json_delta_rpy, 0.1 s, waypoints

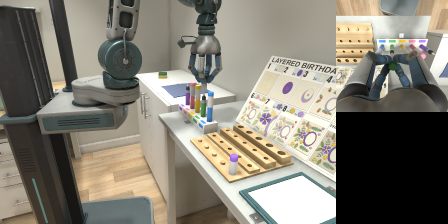R 480 -1 197, 0 0 -100, 52 85 0, 15, tips 0 -14 156, 17 0 157, 0 19 157, -16 0 156. Base. Camera 255 -813 406, 9 92 -38, 99 -11 -3

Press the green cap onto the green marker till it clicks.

{"arm": {"position": {"x": -0.3, "y": -0.6, "z": -32.0}, "rotation": {"roll": 0.0, "pitch": 0.1, "yaw": 0.8}, "grip": 0.00, "thumb": {"thumb_x": 0.0, "thumb_y": 20.1, "thumb_z": -12.0}, "index": {"index_x": -35.0, "index_y": 3.0, "index_z": -26.0}, "middle": {"middle_x": 1.0, "middle_y": -37.0, "middle_z": -27.0}, "ring": {"ring_x": 32.0, "ring_y": 2.5, "ring_z": -23.0}}, "base": {"forward": 0.1, "left": 0.1, "turn_left": 0.0}}
